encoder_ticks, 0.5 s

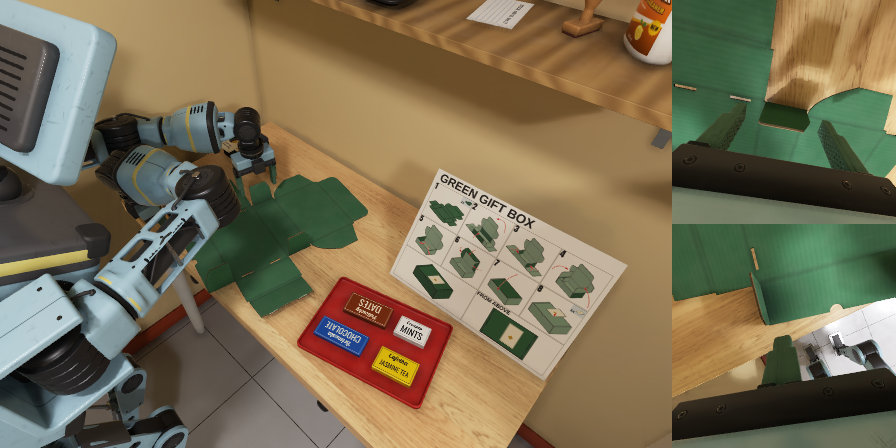R joints 123 -12 -102 95 81 -84 122, 380 129 83, 24 -6 -97, -24 -97 1, 0. L joints 108 6 -78 46 75 -90 115, 655 92 66, 0 0 -100, 97 -24 0, 90. Torso joints 386. Base. Camera 122 -731 902, 50 47 -72, 69 -72 0
3444,1910,885,3131,2968,1089,3441,0,3274,2121,1158,2574,2899,1023,3351,90,386,0,0,2048

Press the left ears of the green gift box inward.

3415,1879,851,3083,2939,1112,3435,0,3273,2121,1158,2573,2899,1024,3350,90,387,0,0,2048
